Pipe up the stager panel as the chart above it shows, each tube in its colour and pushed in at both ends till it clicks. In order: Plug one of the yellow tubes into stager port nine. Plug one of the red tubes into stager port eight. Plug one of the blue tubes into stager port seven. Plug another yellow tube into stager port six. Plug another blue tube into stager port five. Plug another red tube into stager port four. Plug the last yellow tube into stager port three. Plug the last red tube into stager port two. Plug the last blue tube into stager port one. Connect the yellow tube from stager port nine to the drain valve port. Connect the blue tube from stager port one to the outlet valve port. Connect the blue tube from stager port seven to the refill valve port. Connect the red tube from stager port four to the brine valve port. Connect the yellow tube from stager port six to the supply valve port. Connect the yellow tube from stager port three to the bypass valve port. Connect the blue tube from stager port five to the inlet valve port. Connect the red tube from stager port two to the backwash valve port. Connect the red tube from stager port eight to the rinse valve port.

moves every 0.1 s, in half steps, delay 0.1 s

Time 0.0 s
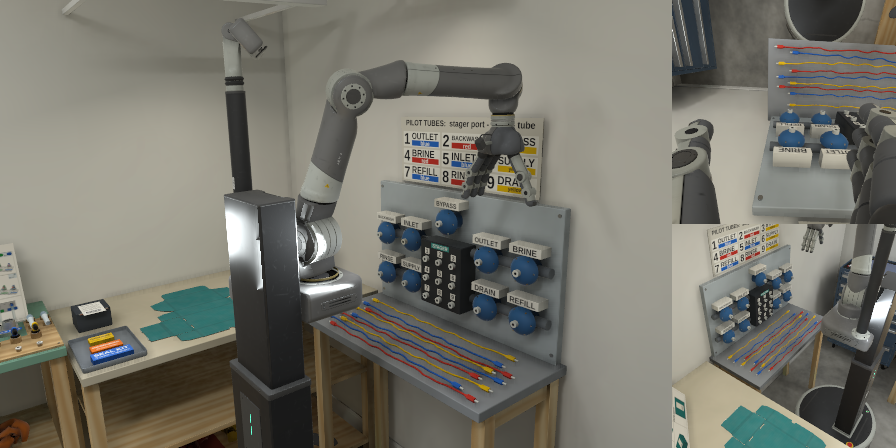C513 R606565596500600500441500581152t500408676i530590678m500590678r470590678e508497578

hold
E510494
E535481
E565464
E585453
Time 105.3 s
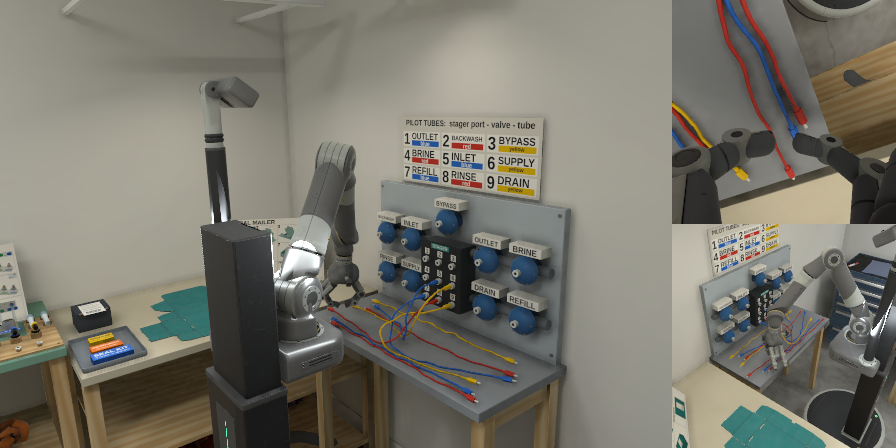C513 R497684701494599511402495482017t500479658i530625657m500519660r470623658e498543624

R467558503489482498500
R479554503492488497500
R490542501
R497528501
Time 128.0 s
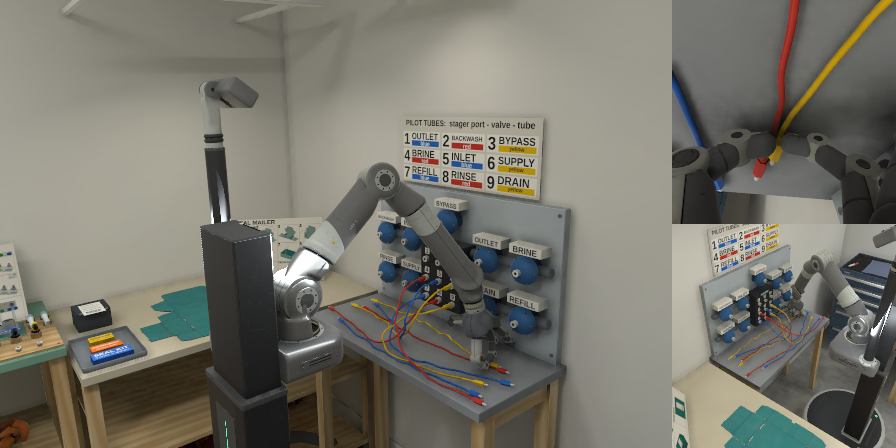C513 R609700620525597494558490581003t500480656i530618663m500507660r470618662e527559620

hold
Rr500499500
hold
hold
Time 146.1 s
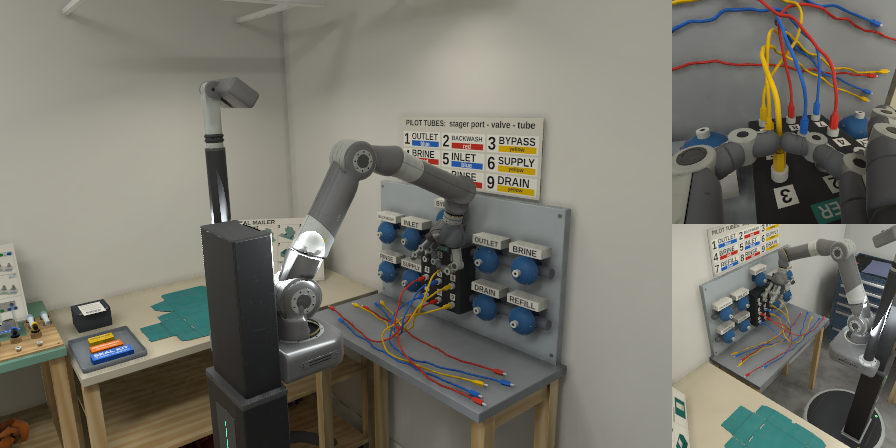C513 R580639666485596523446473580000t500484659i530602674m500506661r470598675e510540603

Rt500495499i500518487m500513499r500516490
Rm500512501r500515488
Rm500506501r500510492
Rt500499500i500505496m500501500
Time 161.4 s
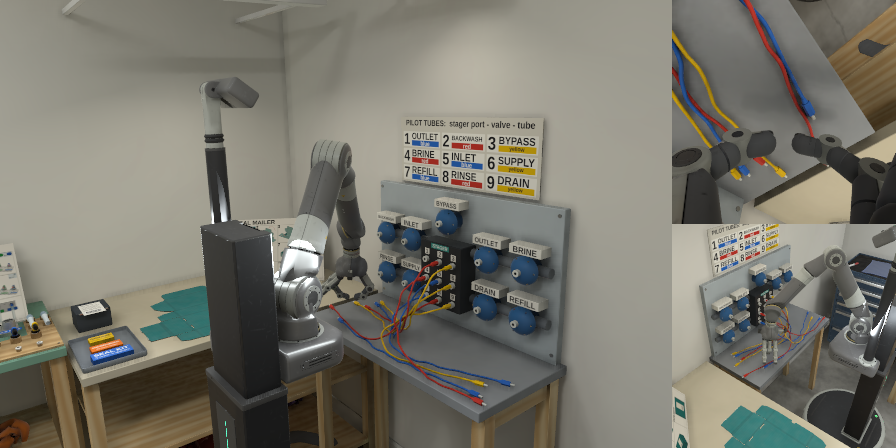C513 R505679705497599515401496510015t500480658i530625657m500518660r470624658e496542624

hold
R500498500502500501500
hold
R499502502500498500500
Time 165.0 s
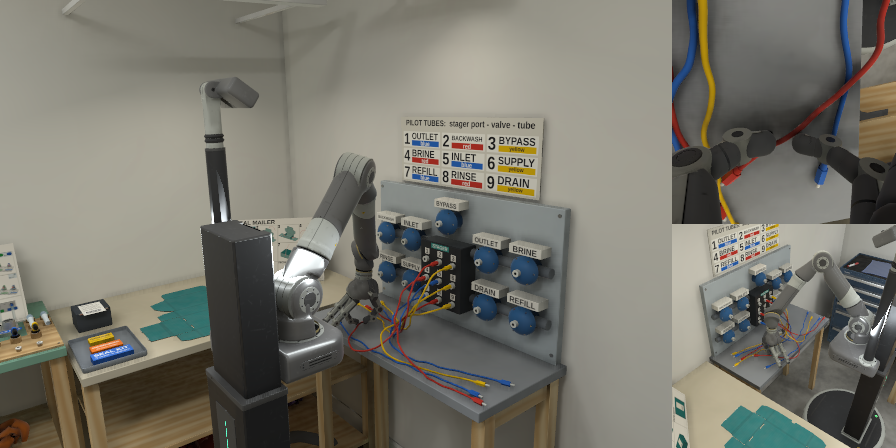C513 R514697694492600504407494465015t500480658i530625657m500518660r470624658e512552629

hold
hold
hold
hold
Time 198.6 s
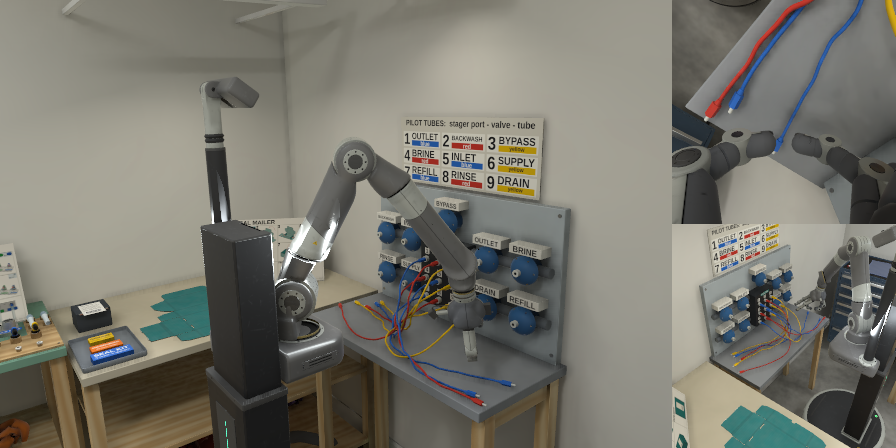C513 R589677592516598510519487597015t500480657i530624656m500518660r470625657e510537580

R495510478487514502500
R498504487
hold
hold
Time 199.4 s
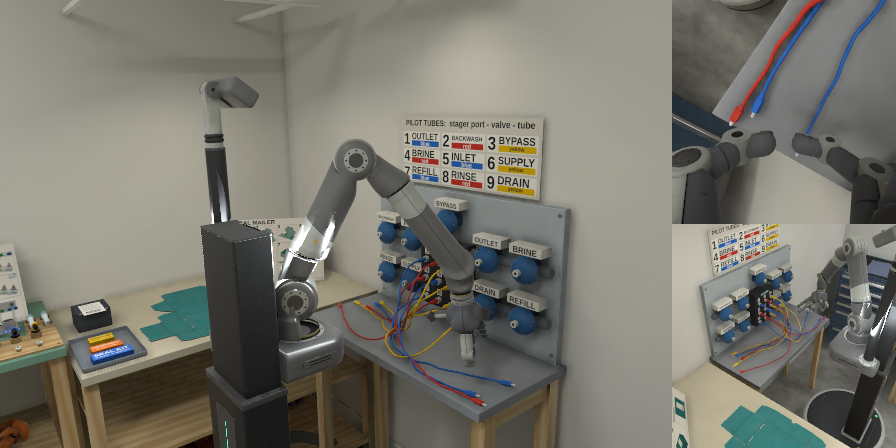C513 R587680587515599500530495595015t500480657i530624656m500518660r470625657e511538585

R494532480500522507500
R492540474502526508500
R492538474504526509500
R494534475504526509500
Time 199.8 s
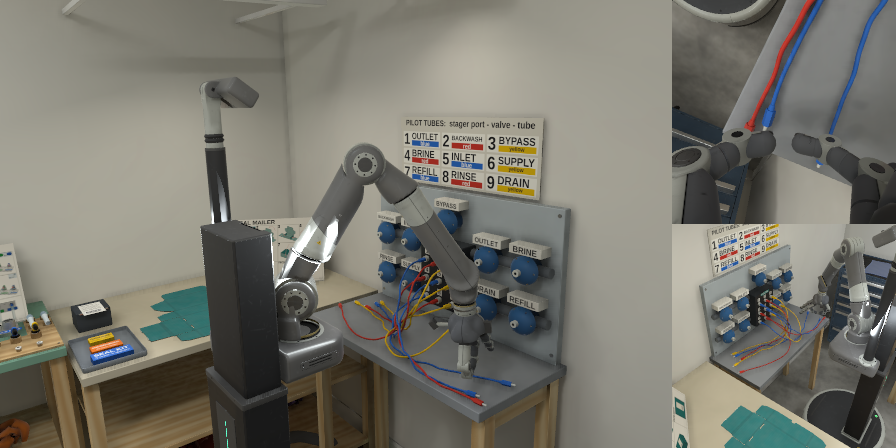C513 R586688582509600500548496588015t500480657i530624656m500518660r470625657e518542585

R494536482503520507500
R496542491502514504500
R499540494
R502532501
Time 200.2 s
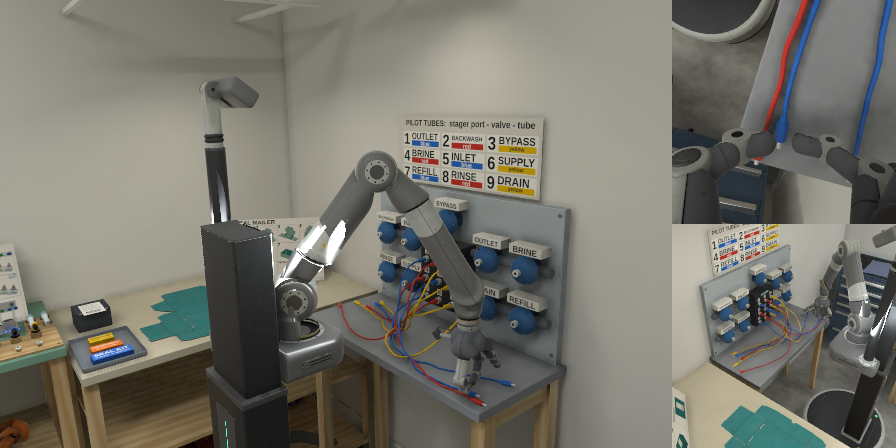C513 R585696579505600501558497582015t500480657i530624656m500518660r470625657e524545584

R510516514
R520504524
R526500530
R524500529
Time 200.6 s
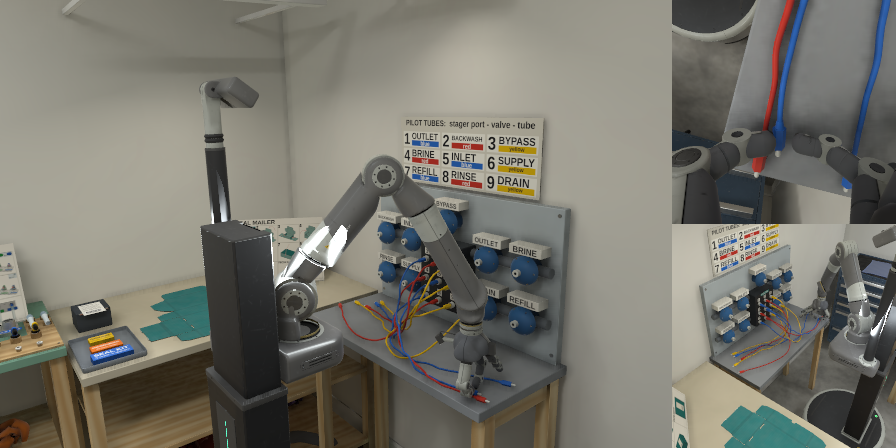C513 R588699582505600501558497582015t500480657i530624656m500518660r470625657e528549585

R518500520t500500501
R505500510
R489502507501494498500
R472506506501486498500
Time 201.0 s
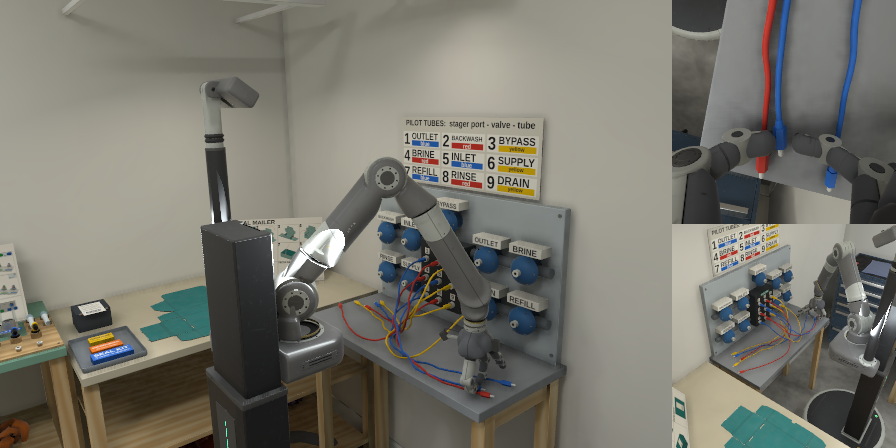C513 R590699587505600501556496583015t500480658i530624656m500518660r470625657e529550588

R470512510500484500500
R479514515500486500500
R487512513
R493512507
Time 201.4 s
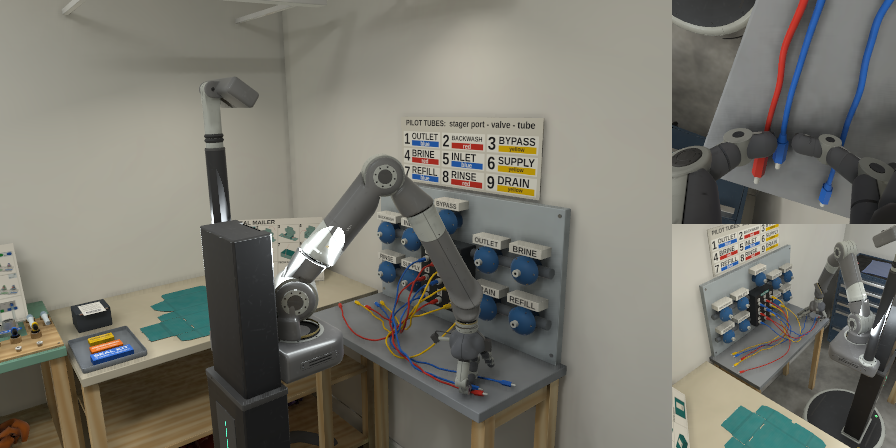C513 R586700588506600501547496588014t500481656i530624656m500518660r470625657e528549588

R495512504
Rt500498503
Rt500497504
hold
Rt500501503m500496500
R497508505t500502502m500495500
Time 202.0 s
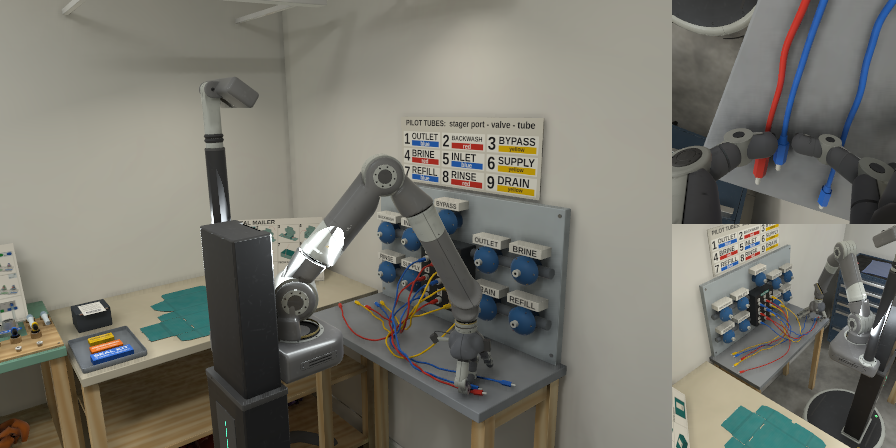C513 R586700588506600501547497588013t500481656i530624656m500518660r470625657e528549588

R498506503t500498502m500495500
Rt500497502m500495500
Rm500495500
Rm500498500
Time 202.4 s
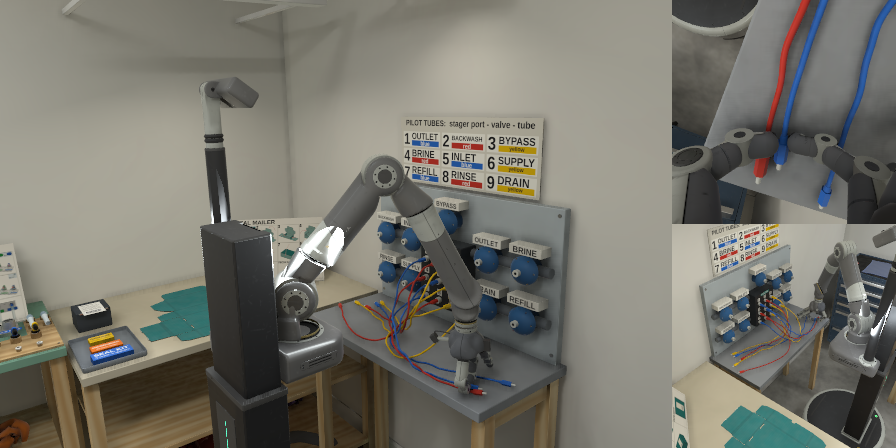C513 R586700588505600501547497588008t500482656i530624656m500513660r470625657e528549588

Rt500503500i500499501m500493496r500497502
Rt500509497i500497503m500486491r500494505
Rt500512495i500494505m500480487r500493506
Rt500512495i500492506r500492506
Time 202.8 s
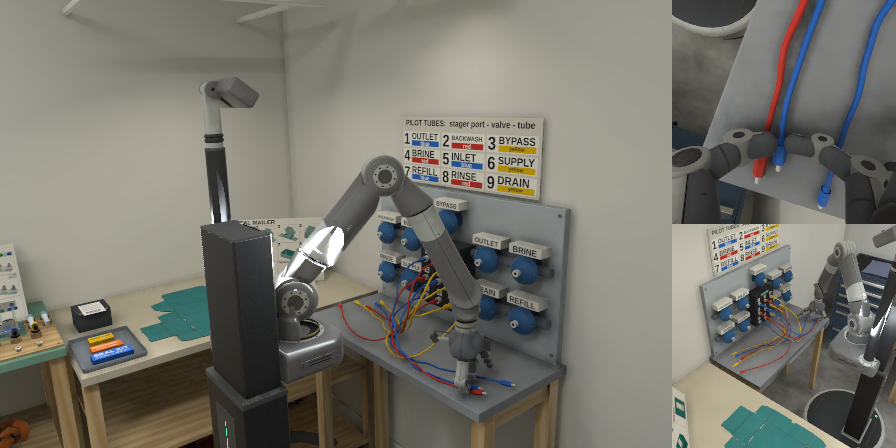C513 R586700588506600501547496588005t500482656i530623658m500510659r470621660e528549588

Rt500512495i500492506r500492506
R498508503i500492506r500492506
Ri500492505r500492505
R498510503t500512494i500492505r500492505
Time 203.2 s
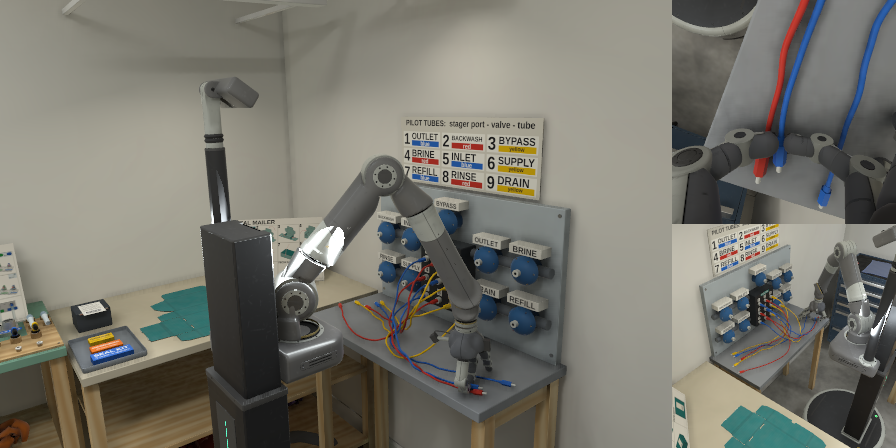C513 R586700588506600501548496588004t500482656i530614665m500510659r470612667e528549588

Ri500492505m500481488r500492505
Rr500492505
hold
Rt500513494i500493504r500492504
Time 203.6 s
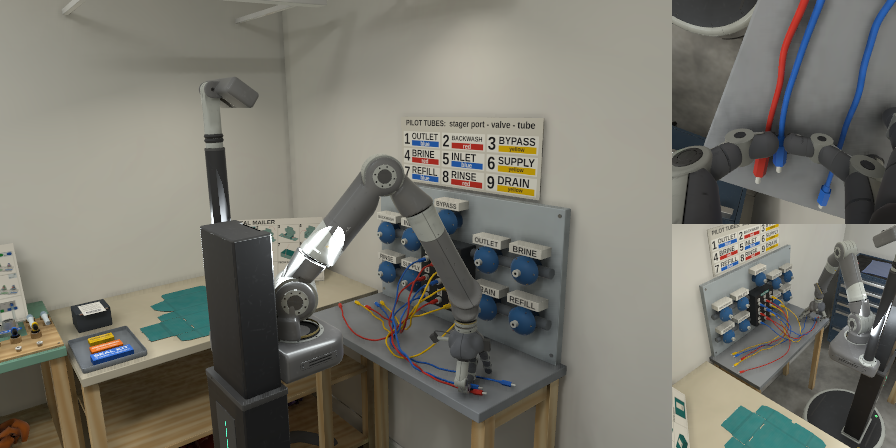C513 R586700589506600502547496588004t500482656i530609668m500510659r470606671e528548587

R497508501499500502500
R497502501i500493504
R497494501m500480488r500493504
R498484499i500494504r500492504
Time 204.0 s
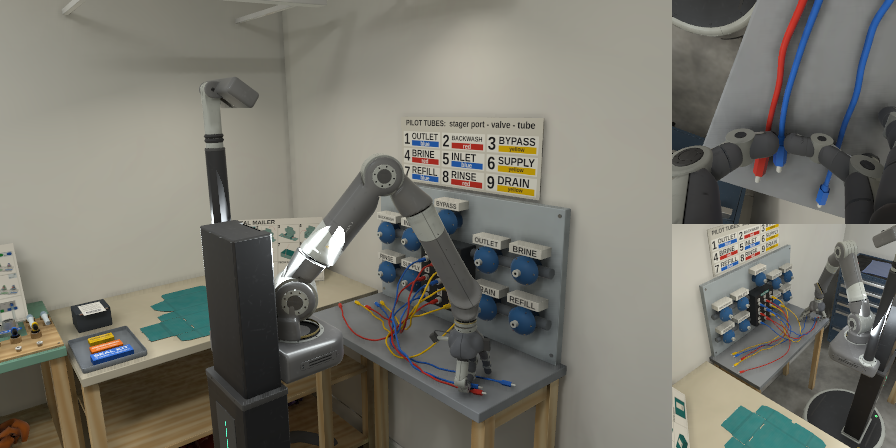C513 R586700589506600502547495588004t500483657i530606670m500510659r470603672e527548587

R500474500t500513493i500494503
R500468500i500494503
R500466500i500494503
R500480500
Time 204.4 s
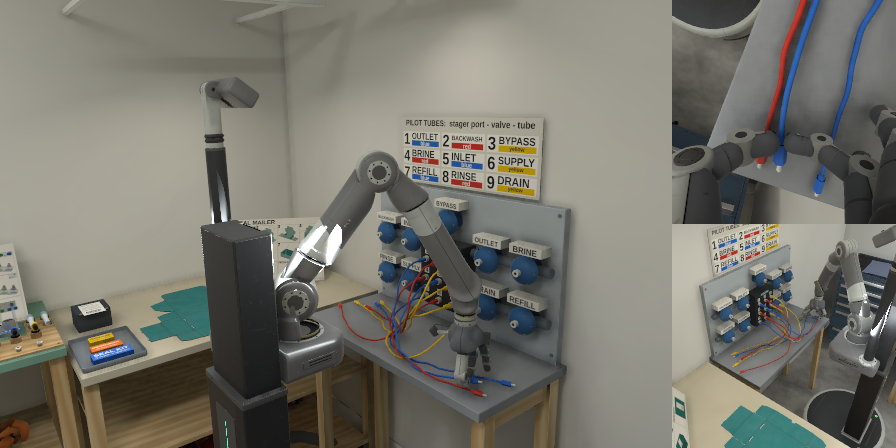C513 R585694589506600501547496588003t500483658i530598674m500510660r470595676e522545587

hold
hold
hold
hold
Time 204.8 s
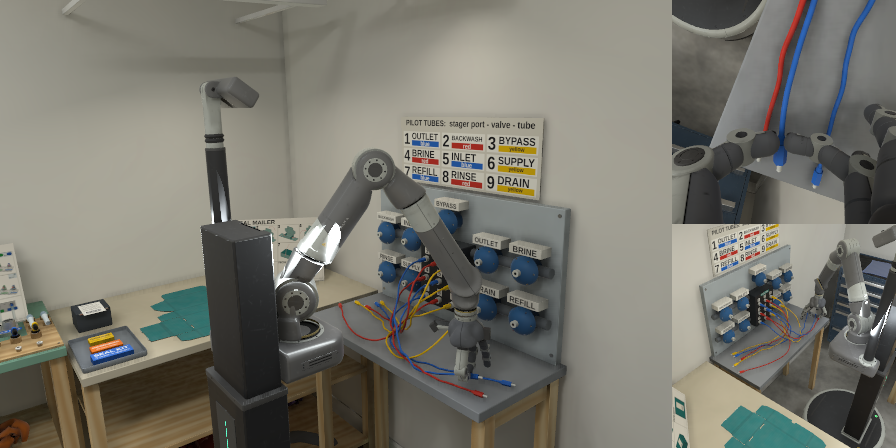C513 R586692589505600501548496588003t500483658i530595676m500510660r470595676e522544587

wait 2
R501478510504490498500
R501454524508480495500
R499436532510474495500
R499430539515470495500
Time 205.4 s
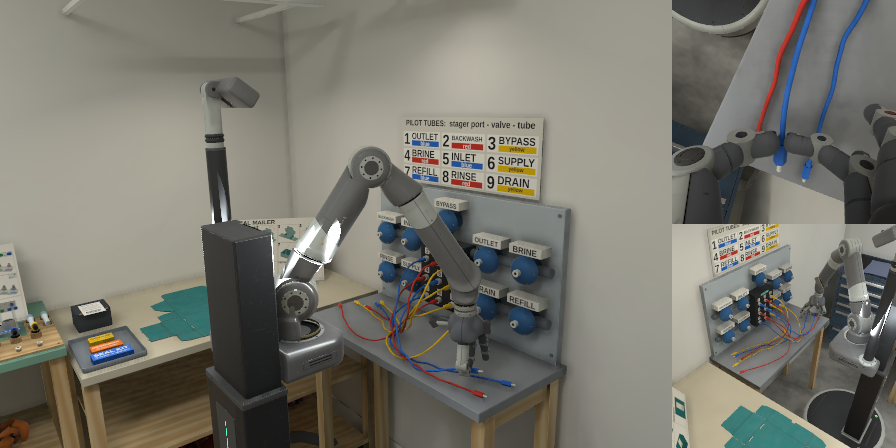C513 R586687591507600505540493591003t500483658i530594676m500510660r470595676e518542585

R500426545517468496500
R500426545517466496500
R501428548517466496500
R503430549517466499500
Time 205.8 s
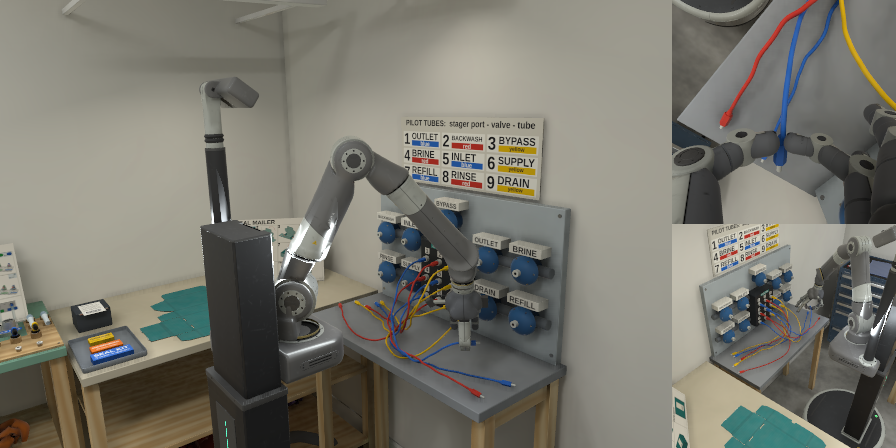C513 R586669602508598519513480597003t500483658i530594676m500510660r470595676e505535580

R503432552516466501500
R503434552516466501500
R504436554518466502500
R504438554517466503500
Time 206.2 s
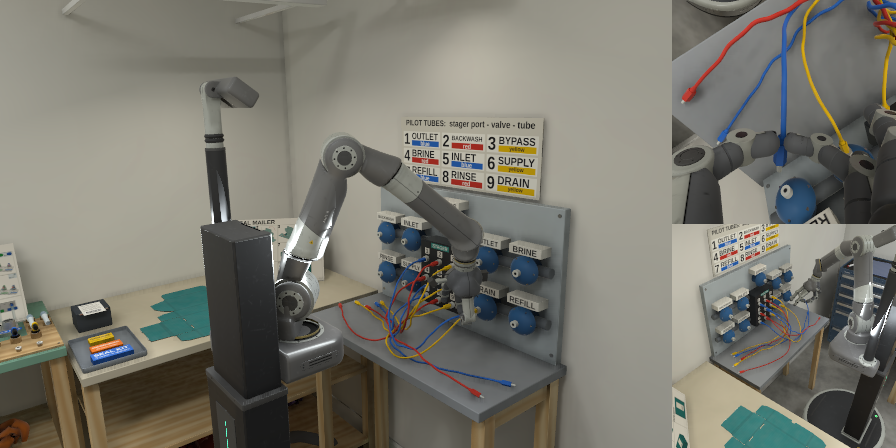C513 R586653614502595532487469594003t500483658i530594676m500510660r470595676e503534579

R503440556516466505500
R503440556517466506500
R503440556517466506500
R503444552515468507500
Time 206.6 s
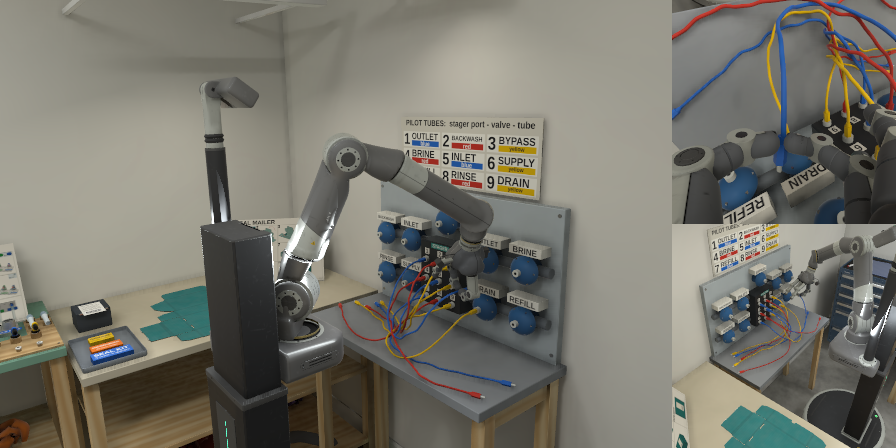C513 R586641626492591541467459585003t500483658i530594676m500510660r470595676e505535579

R507454549512472507500
R513464548510476506500
R524486541507486504500
R528502531503494502500
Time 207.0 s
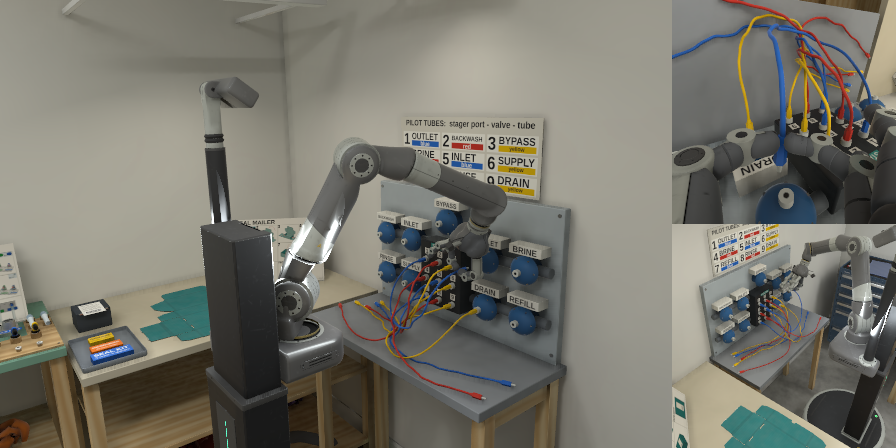C513 R588630638477586546450449570003t500483658i530594676m500510660r470595676e515540579

R518506516
R507502504
hold
hold
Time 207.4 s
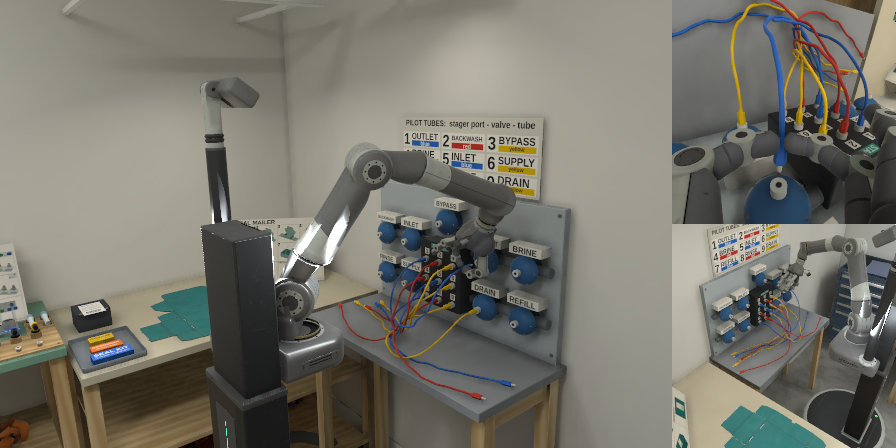C513 R591631641476585546450448569003t500483658i530594676m500510660r470595676e519542580

hold
R510498504
R519494507
R519496507
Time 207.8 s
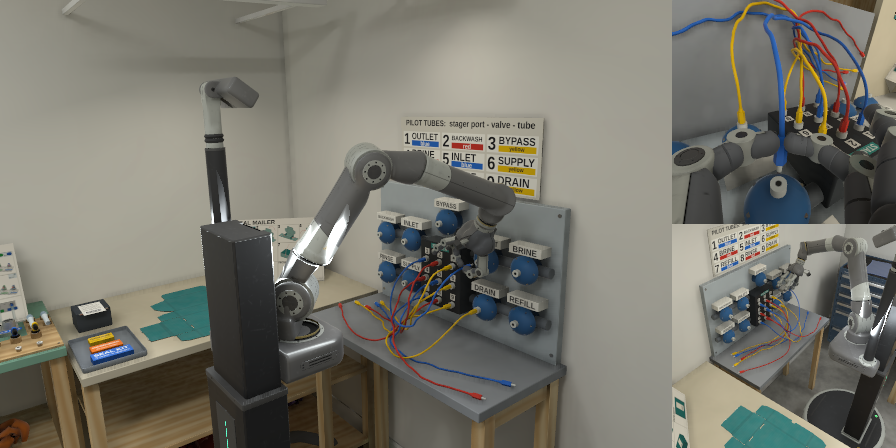C513 R593630642476585546450448569003t500483658i530594676m500510660r470595676e520543580

R512498507
R506502509
R508506510
R508508510
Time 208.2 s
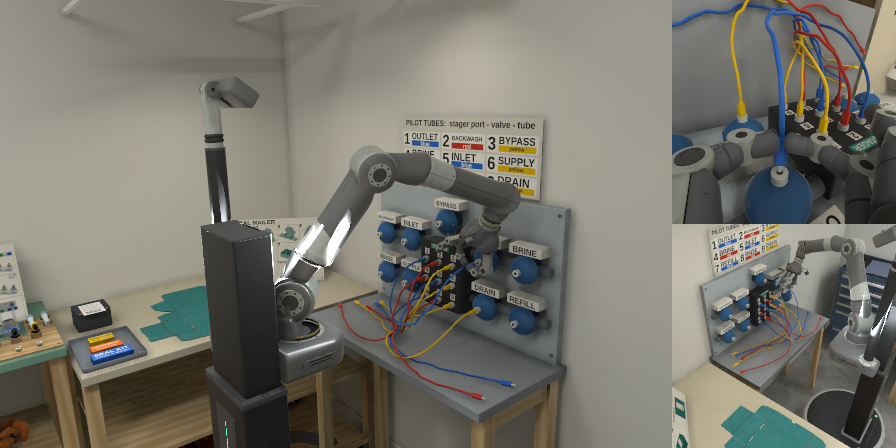C513 R596630643476585546450448569003t500483658i530594676m500510660r470595676e523544581

R506506509
R507500507
R510494504
R513490501
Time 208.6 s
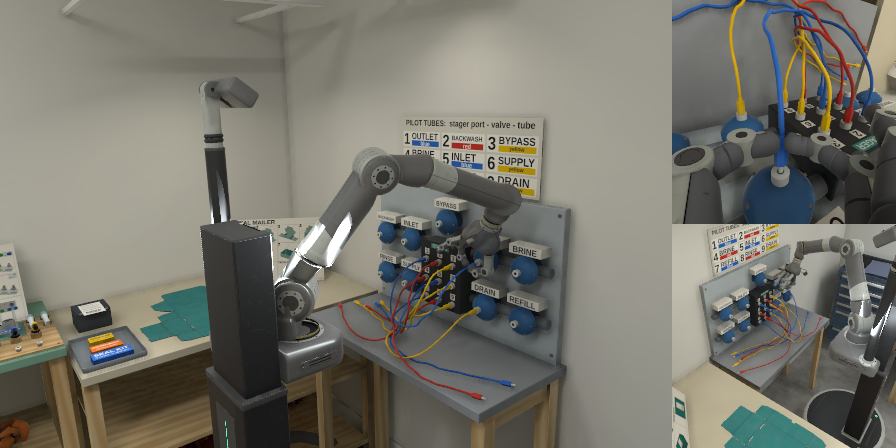C513 R597631645476585546450448569003t500483658i530594676m500510660r470595676e524545581

R513488501
R514492504
R515496507
R517498511
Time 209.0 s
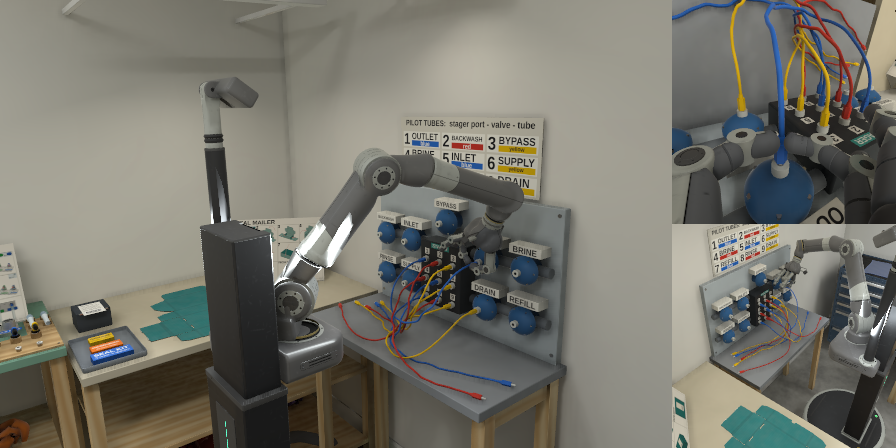C513 R598629644476585546450448569003t500483658i530594676m500510660r470595676e525546581

R520498513
R520500513
R524502515
hold
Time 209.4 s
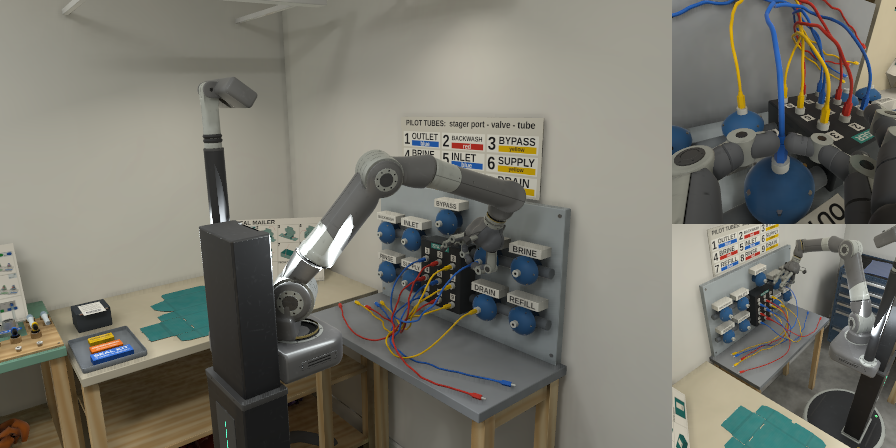C513 R599629645475585546450448569004t500483658i530594676m500511660r470595676e527547582

hold
R514504508
hold
R510504506t500510494m500483490
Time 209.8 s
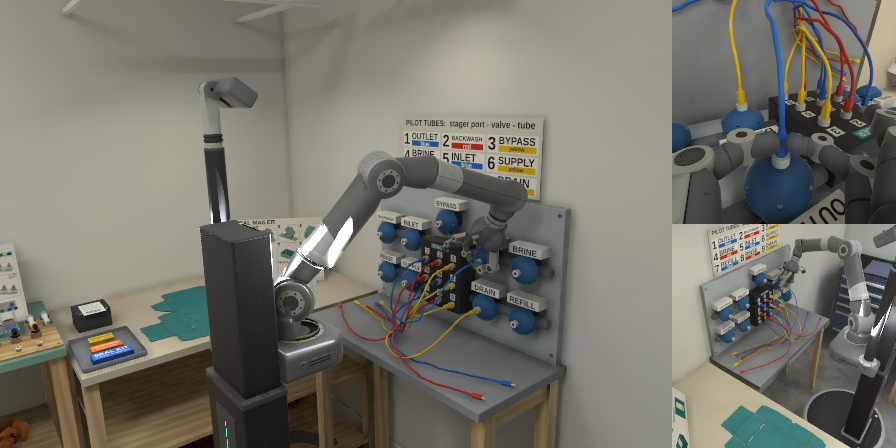C513 R601629646476585546450448569004t500483658i530594676m500511661r470595676e528548582

R500502500t500503498m500494497
R489500491t500499500m500501500
R489500491t500498500m500502500
Rt500496500m500503500
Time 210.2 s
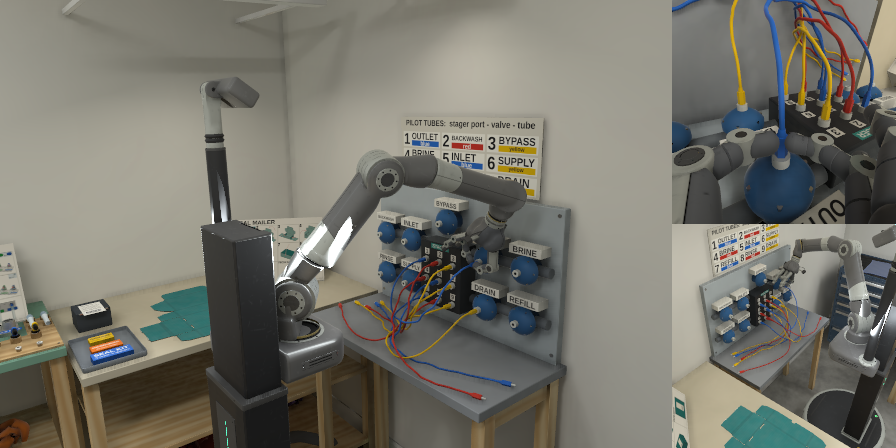C513 R600629645476585546450448569006t500483658i530594676m500512661r470595676e525546581

Rt500495500m500504500
R499500502t500497500i500514493m500506500r500515492
Rt500499500i500520489r500517491
Rt500501500i500522486r500520487
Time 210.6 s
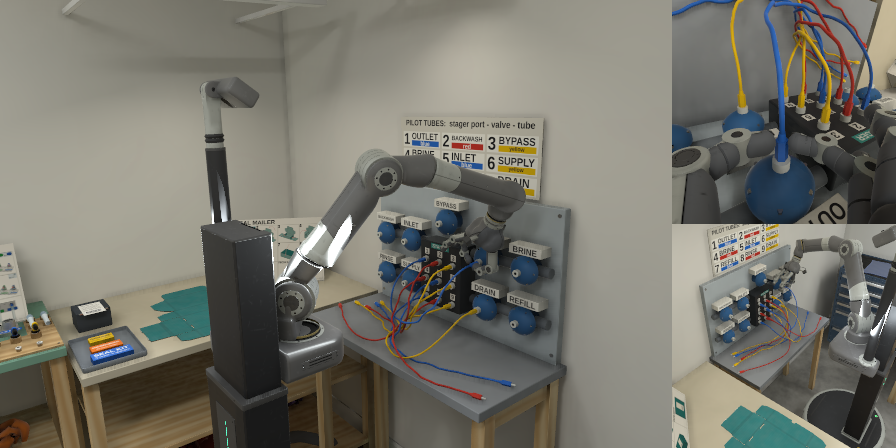C513 R599629645476585546450448569014t500479658i530601673m500516661r470601673e525546581

R499496497i500516489m500501499r500516489
R501478484i500512491r500513490
R501462468i500508494r500509493
R504462455500502500500
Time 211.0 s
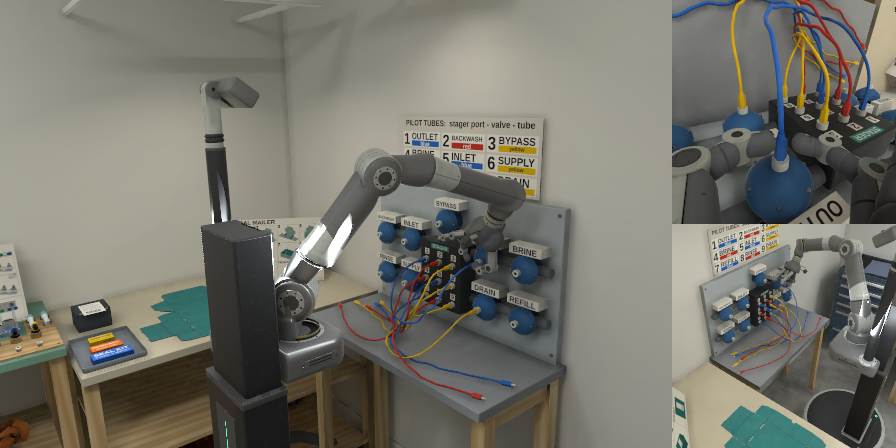C513 R599627644476585546450448569015t500479658i530621661m500518660r470621661e524546581

R512476446498508499500r500503497
R519506434495516497500
R525534421491522495500e485492491
R528550416490524494500r500504497
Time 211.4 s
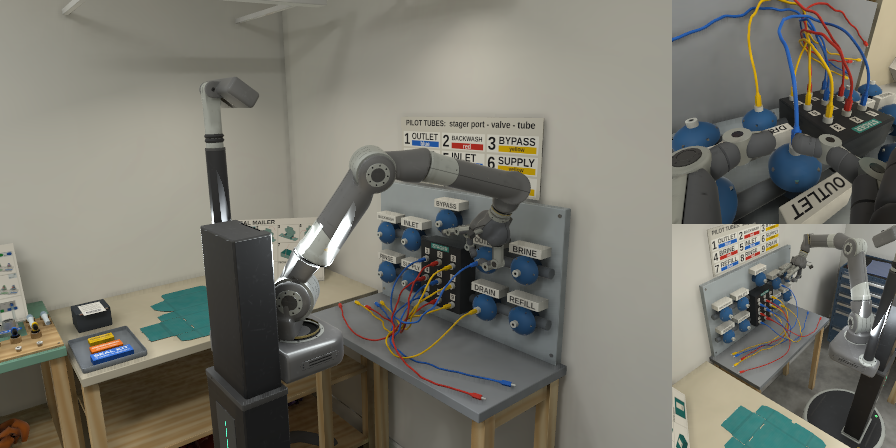C513 R602623632481586546454450573015t500480658i530624657m500518660r470622659e521543577

R527556423489526491500
R525566426486528492500r500503498
R519574434485528491500
R514584447480528490500
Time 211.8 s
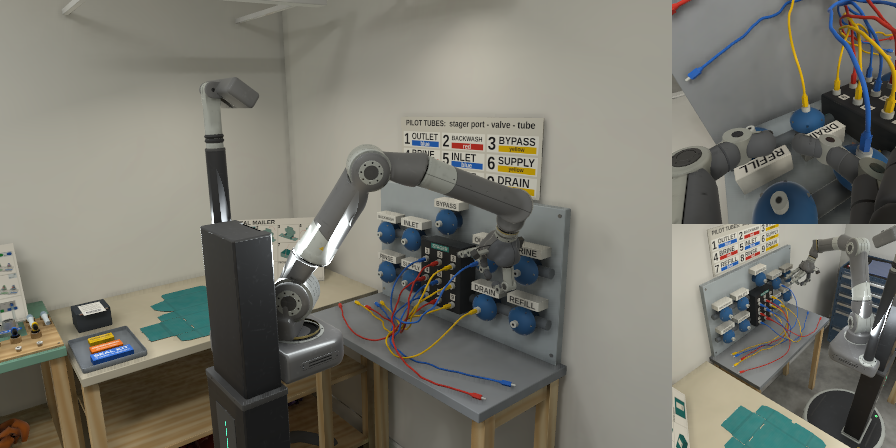C513 R608636614494591541467459585015t500480658i530624657m500518660r470625656e519542575

R508588460477528491500
R503592476477528491500
R497598489475528491500
R492600502474526493500
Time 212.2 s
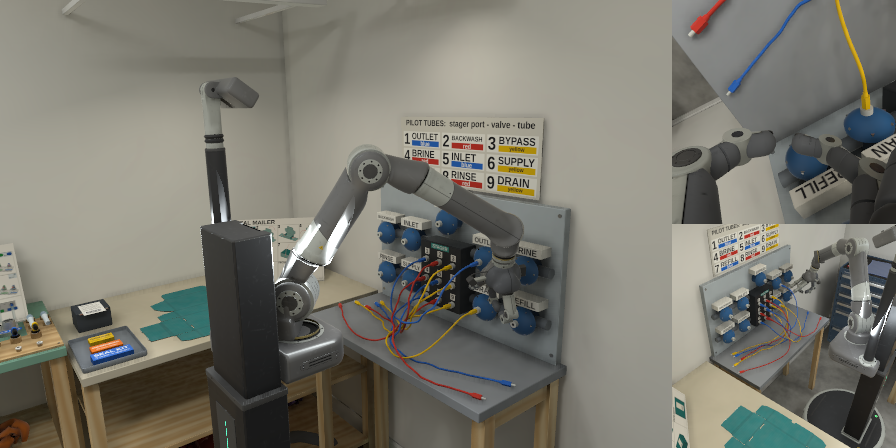C513 R611658603509597525488476596015t500480658i530624657m500518660r470624658e520543579

R488594511475524494500
R490574513480520495500
R491552511486512496500
R495526509492506497500
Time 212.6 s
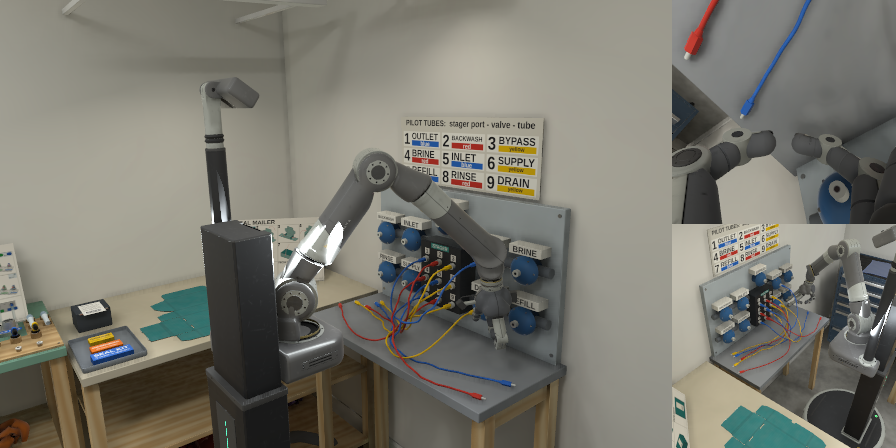C513 R609677604514599507504492600015t500480658i530624657m500518660r470624658e524546589

hold
hold
hold
R495518490499506502500
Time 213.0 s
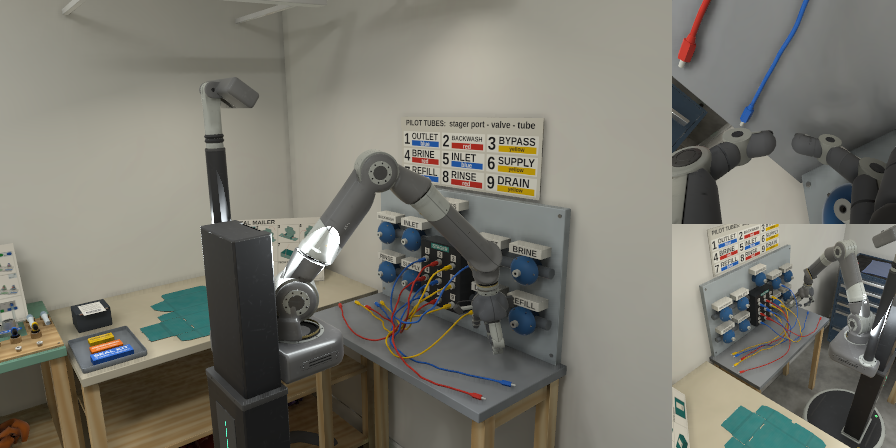C513 R608679605515599505506494600015t500480658i530624657m500518660r470624658e524546590

R490540475500512507500
R493556463500518512500
R496564457502522513500
R498566468501518510500
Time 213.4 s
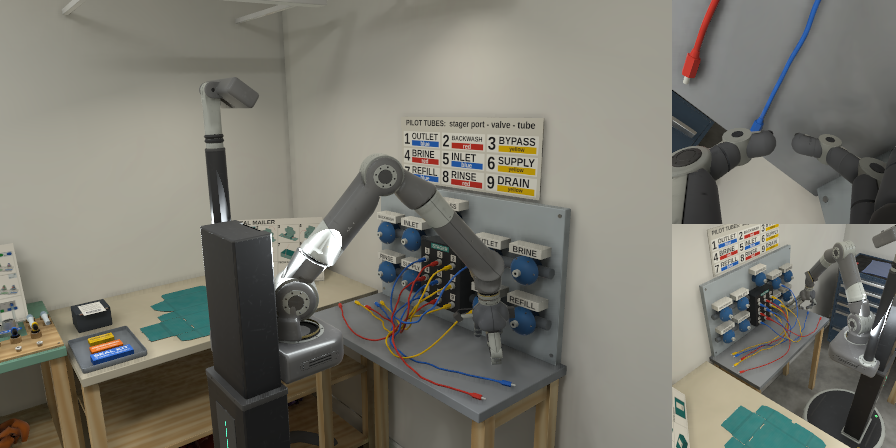C513 R607689599509600503517495598015t500480658i530624657m500518660r470624658e532552589

R501560479501512506500
R501546491
R499530497
R500514500
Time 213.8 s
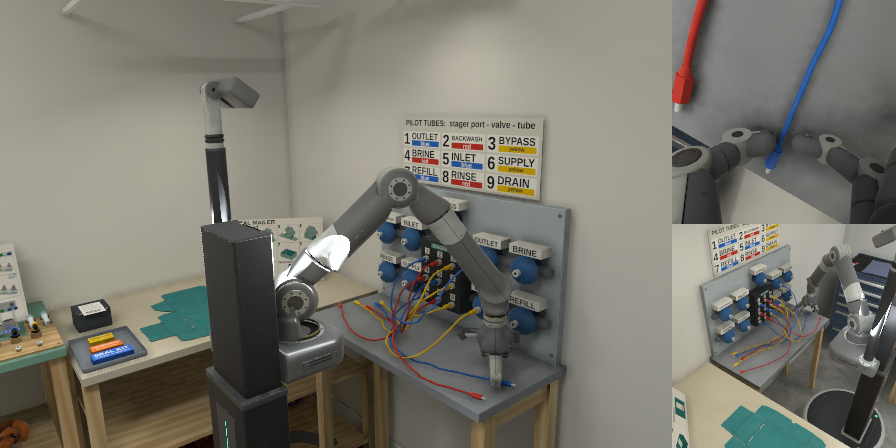C513 R607701595505600504524495597015t500480658i530624657m500518660r470624658e538558588

hold
hold
hold
R502504501t500503501m500495500
hold
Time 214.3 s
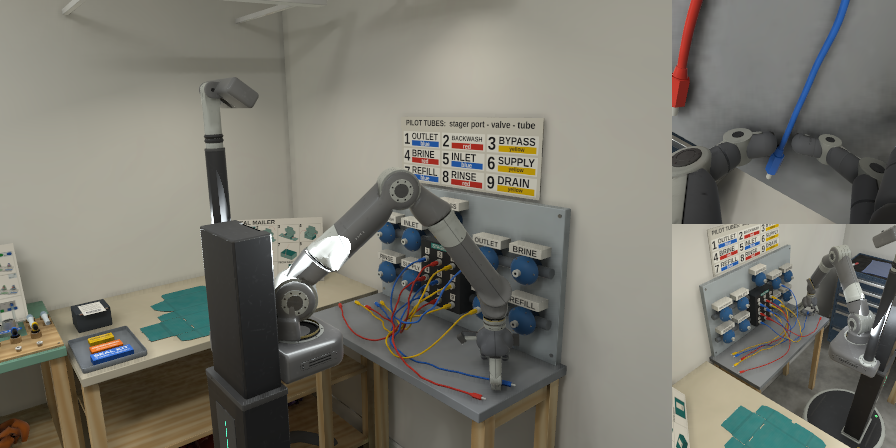C513 R607701595506600503524496597013t500481657i530624657m500517660r470624658e538558588

Rt500503501
Rt500503501m500495500
Rt500503501m500495500
hold
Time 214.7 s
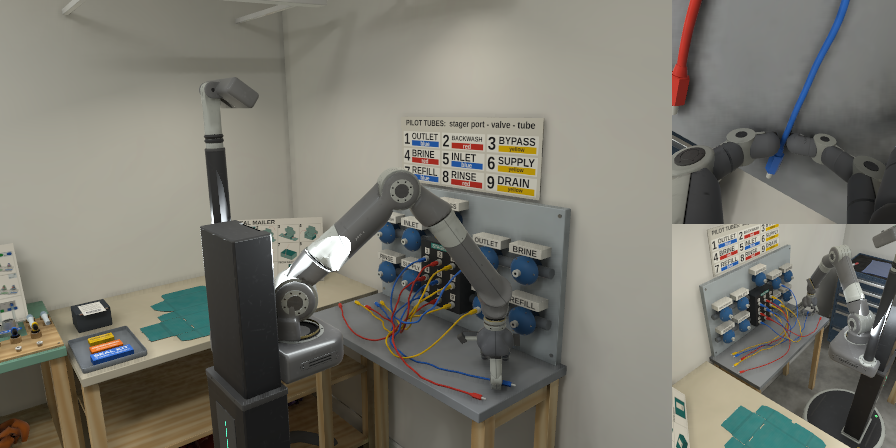C513 R607701594506600503524495597005t500484657i530624657m500512660r470624658e538558588

Rt500503501m500495500
Rt500504501m500495500
Rm500495500
Rt500501499m500496498r500501499
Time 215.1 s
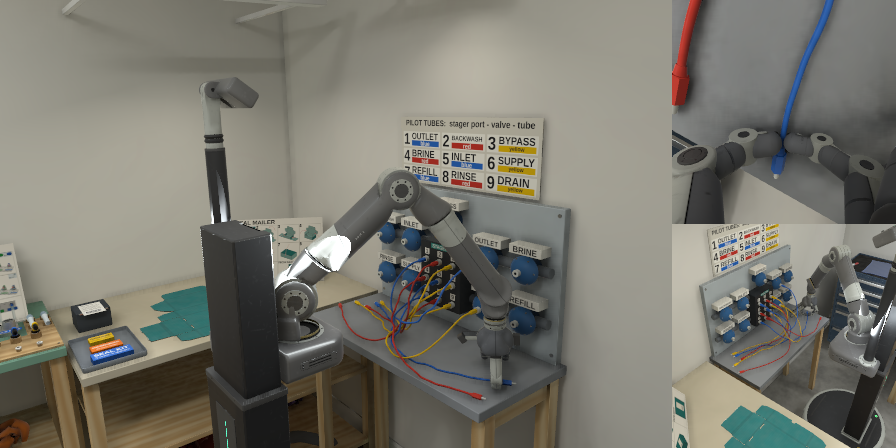C513 R607701595506600503524495597001t500486658i530624657m500510661r470624658e538558588

R500508500t500506496i500497502m500488493r500498502
Rt500511493i500493506m500481487r500494505
Rt500513493i500492507m500479486r500491507
R499506502i500492506r500491507
